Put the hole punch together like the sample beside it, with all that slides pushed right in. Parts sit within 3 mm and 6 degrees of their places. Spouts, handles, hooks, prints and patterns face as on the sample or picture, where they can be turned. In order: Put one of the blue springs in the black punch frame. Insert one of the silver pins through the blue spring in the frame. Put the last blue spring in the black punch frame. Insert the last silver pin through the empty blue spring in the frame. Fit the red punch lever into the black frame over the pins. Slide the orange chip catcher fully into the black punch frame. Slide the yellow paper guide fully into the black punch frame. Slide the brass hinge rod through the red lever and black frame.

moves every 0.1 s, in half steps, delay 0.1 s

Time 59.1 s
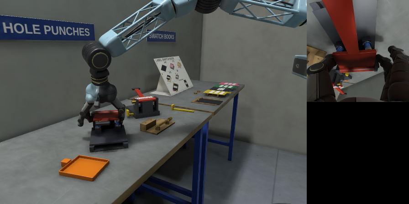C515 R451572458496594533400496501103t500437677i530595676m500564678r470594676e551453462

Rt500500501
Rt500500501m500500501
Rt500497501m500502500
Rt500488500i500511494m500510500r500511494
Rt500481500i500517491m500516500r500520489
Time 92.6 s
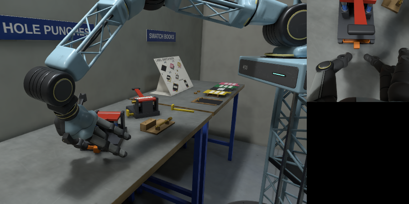C515 R451574408513584553598495483034t500471676i530621660m500528678r470618663e501449445

R526408502501532506500t500498500m500501500r500505495
R530410525505540514500t500497500i500502498m500502500
R532414543506546523500t500497500r500504496e536416541
R534422563509552529500r500503497e544412548
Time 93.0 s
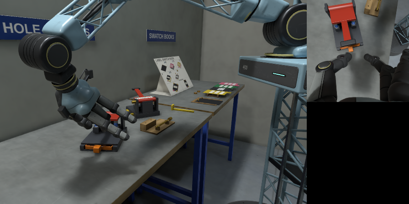C515 R458553412519584550589507454038t500469676i530624657m500530678r470620661e507432450

R537432576511556533500r500503497e550412547
R539444584513560533500r500503497
R542454588513562531500r500503497
R542464592513562529500r500503497
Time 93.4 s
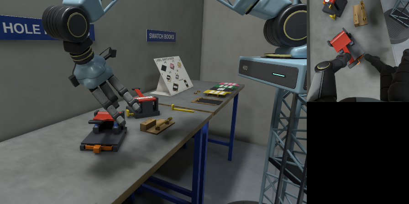C515 R466540429520585549556531423039t500468676i530625657m500530678r470619662e518413460

R542472592514564527500r500503497
R542480590514566525500r500506495e543452536
R542486588514564525500e539460536
R540492590514564523500r500508493
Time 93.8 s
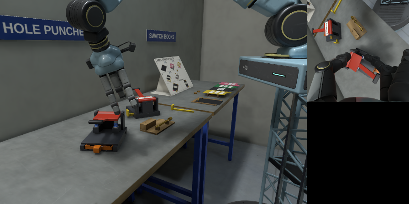C515 R474536446525585547513545412039t500468676i530625657m500530678r470620661e528402467

R540496588514566523500r500503497
R538502586514566521500
R539504584514566521500
R539508584514566519500
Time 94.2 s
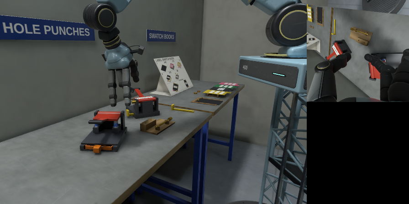C515 R483536465532585541462551423039t500468676i530625657m500530678r470624657e536396472

R539510582514566517500
R537514582516566518500e517494530
R537514582516566518500
R537516580517566516500
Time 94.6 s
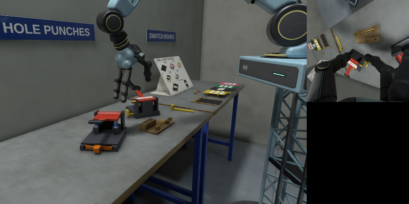C515 R491539482539586533424550459039t500468676i530625657m500530678r470624657e540394478

R537518578517568516500
R535522578517568514500
R537524578517566514500
R535526576517566512500e507508535
